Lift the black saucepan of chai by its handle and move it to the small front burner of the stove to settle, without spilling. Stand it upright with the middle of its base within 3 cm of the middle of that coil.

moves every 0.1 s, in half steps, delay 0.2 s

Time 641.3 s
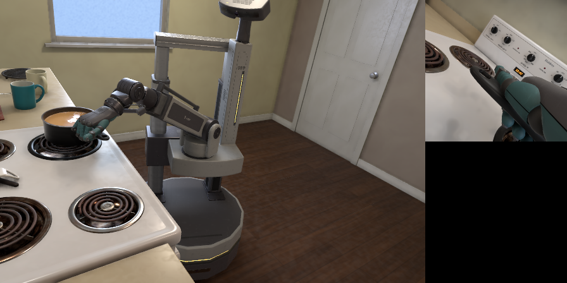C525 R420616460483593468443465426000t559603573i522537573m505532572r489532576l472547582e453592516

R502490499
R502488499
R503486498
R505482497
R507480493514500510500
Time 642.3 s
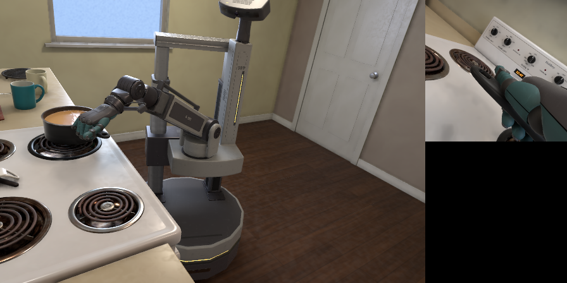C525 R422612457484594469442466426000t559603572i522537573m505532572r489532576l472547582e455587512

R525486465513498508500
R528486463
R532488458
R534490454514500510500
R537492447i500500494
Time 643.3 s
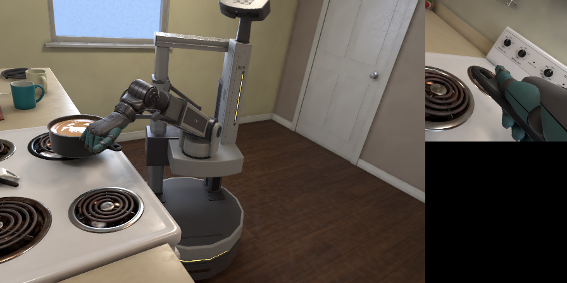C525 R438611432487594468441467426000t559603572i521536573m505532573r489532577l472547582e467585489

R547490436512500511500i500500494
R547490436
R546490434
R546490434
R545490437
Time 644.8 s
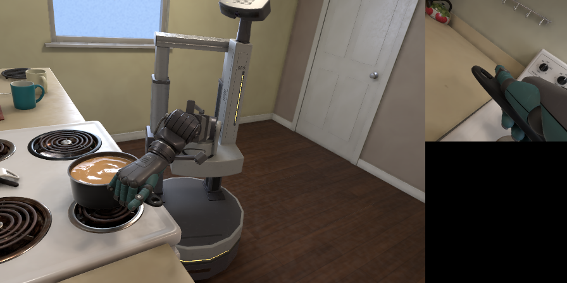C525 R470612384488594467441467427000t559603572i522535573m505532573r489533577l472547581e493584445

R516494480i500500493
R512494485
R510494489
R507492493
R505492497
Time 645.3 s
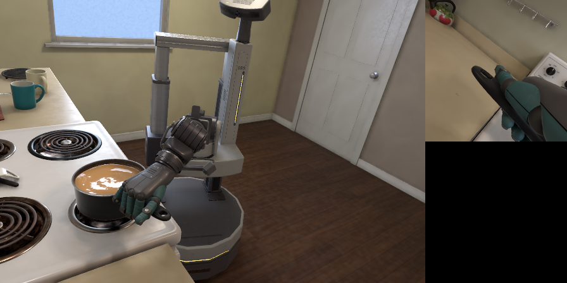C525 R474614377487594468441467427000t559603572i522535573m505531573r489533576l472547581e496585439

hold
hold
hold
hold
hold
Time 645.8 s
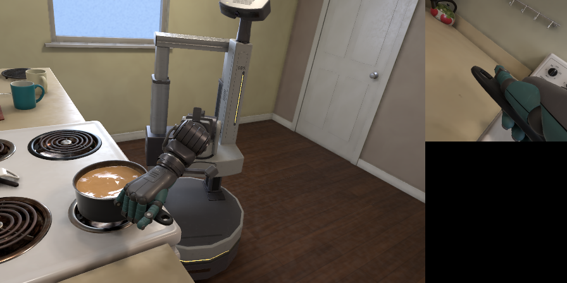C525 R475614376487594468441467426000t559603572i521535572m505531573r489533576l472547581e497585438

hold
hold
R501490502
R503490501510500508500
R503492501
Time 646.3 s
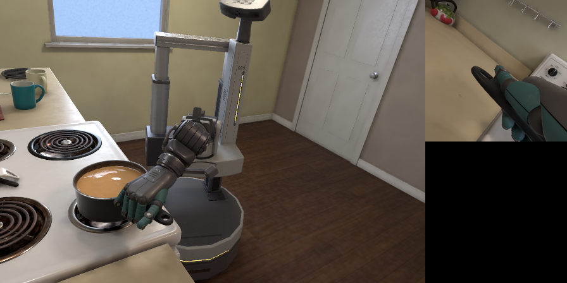C525 R475614376487594468441467426000t559603572i521535572m505531573r489533576l472546581e497585438

R503492501509498506500
R502492499508498505500
R502494499507498503500l500499498
R502496499506498501500m500501492
R502496499504498502500l500499498
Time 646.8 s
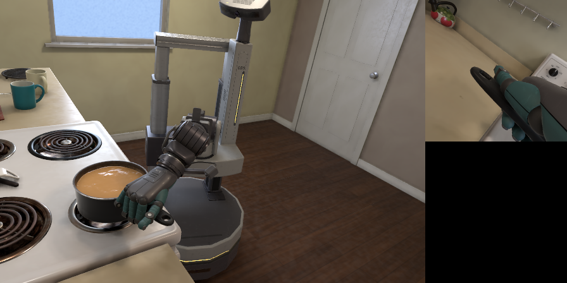C525 R475614376488593466441466427000t560602573i521534572m505531572r489533574l472546580e496586439

R503496498503498501500
R503498498502498499500m500501493l500499498
R503498498502498499500i500500493m500501493
R503498498502498499500m500501493l500499498
R502498499501498497500
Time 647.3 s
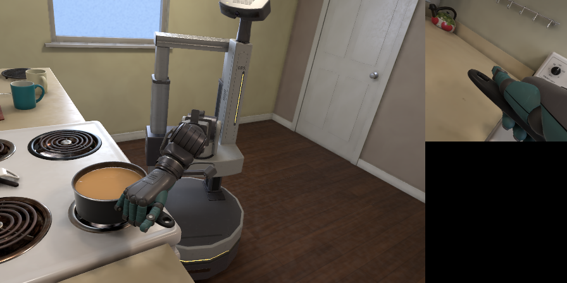C525 R476615375493592462441465427000t562599576i521534571m505531570r489533571l472545577e495588440

R502500499501498497500m500501493l500499498
R502500499501498497500i501501494r500500496
Rr500500496l500499498
R500496500502498499500m500501494r500500496
R500496500r500500496l500499498
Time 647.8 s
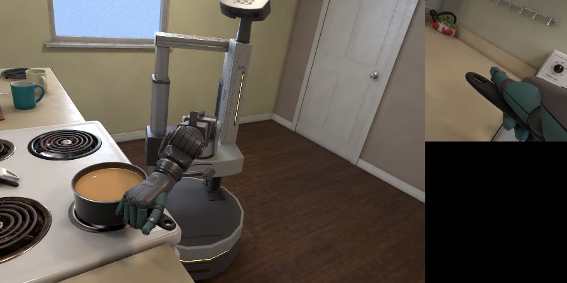C525 R477616374497591458440465428000t563598577i521533570m505531567r489532569l472544575e494590440

Rr500500496
Ri500500494m500501494r500500496l500499498
hold
Rr500500496
Rl500499498
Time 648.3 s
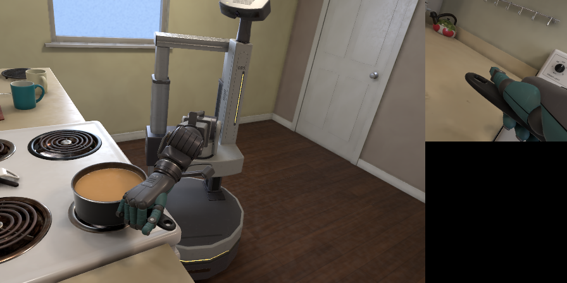C525 R477617374498591458441465428000t564598577i521533569m505530566r489531567l472542573e494590440

Rr499500496
hold
Rr500500496l500499498
R499506498493500493500m500501495r500500497
Ri500505510m500505514r500505512l499504507
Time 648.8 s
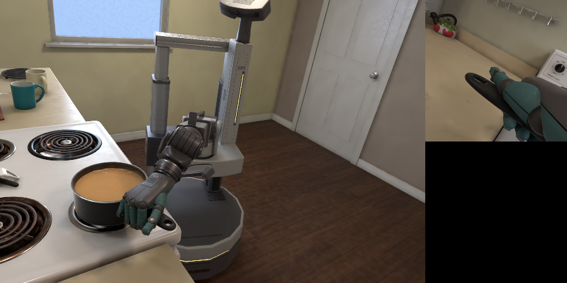C525 R477617374498591458441465428000t564598577i521533569m505530566r489530566l472541572e494590441

Ri501528535m500528542r499529538l498516519
R501504497i502547539m500554549r498550544l496529522
Ri502546529m500555535l496530517
hold
Ri501515503m500518502r499514502l498511502
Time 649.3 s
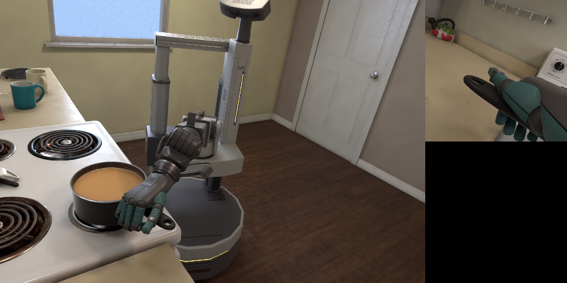C525 R477617374501589454439464429000t564596579i522564604m505564610r488563606l470560592e493591441

Ri500508501r499509500
Rt500499502i500505500
Rr500503500
hold
hold
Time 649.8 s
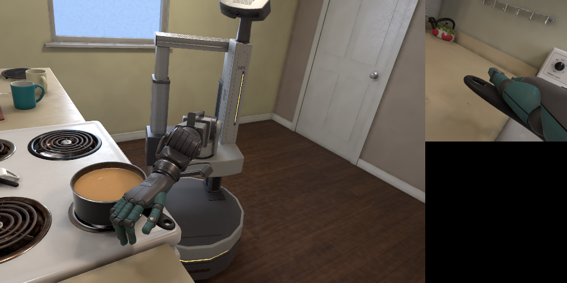C525 R477616374501589454439464429000t565596579i523588610m505592616r486586610l467577596e493591441

hold
R498498501t499500501
R498490504
R497476509
R495460515t500500499
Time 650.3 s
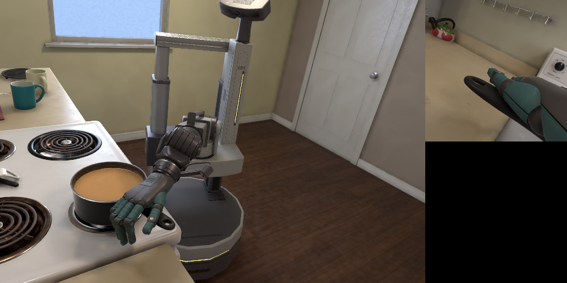C525 R477616374501589455439464429000t564595581i523589610m505592616r487587611l467577596e493590442

R495444522
R496436527
R497436528
R498442525
R499458517
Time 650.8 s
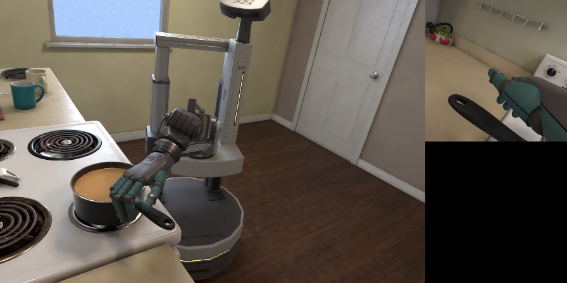C525 R476602380501589455439464429000t564595580i523589610m505592616r487587611l467577596e492577447

R500474512
hold
R500498500
hold
hold
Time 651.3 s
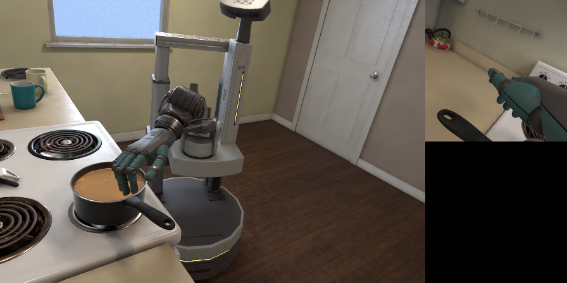C525 R476594384501589455439464429000t564595580i523589610m505592616r487587611l467577596e492572450

hold
hold
R500500500
hold
hold
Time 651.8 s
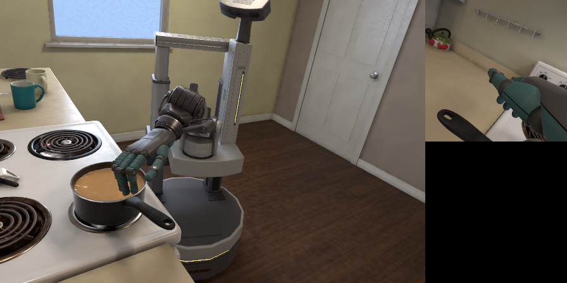C525 R476594383501589455439464429000t564595580i523589610m505592616r487587611l467577596e492572450

hold
hold
hold
hold
hold
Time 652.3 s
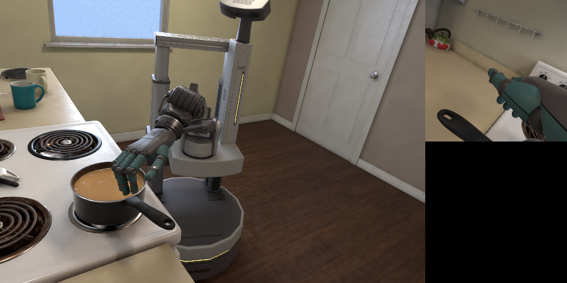C525 R476594384501589455439464429000t564595580i523589610m505592616r487587611l467577596e492572450

hold
hold
hold
hold
hold
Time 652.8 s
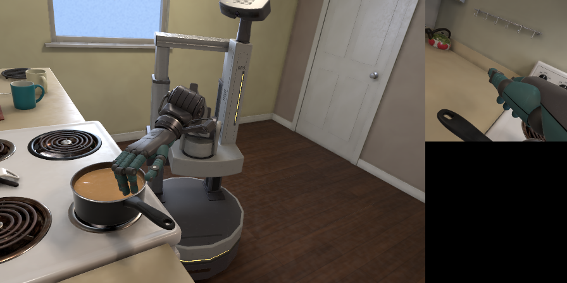C525 R476594384501589455439464429000t564595580i523589610m505592616r487587611l467577596e492572450

hold
hold
hold
hold
hold
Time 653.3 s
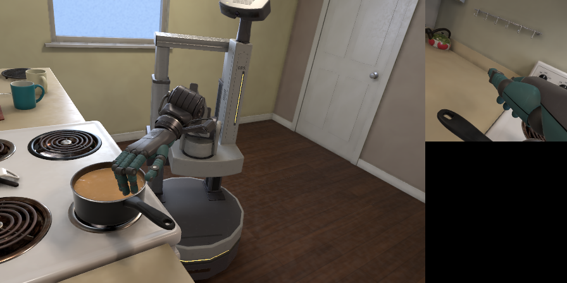C525 R476594384501589455439464429000t564595580i523589610m505592616r487587611l467577596e492572450

hold
hold
hold
hold
hold
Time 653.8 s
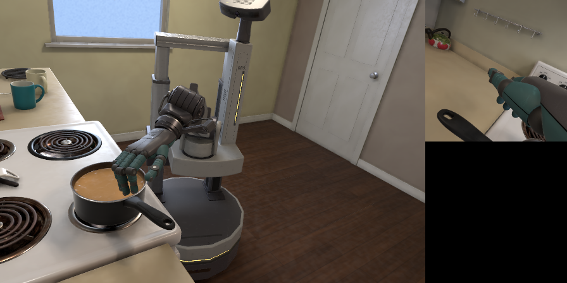C525 R476594384501589455439464429000t564595580i523589610m505592616r487587611l467577596e492572450

done
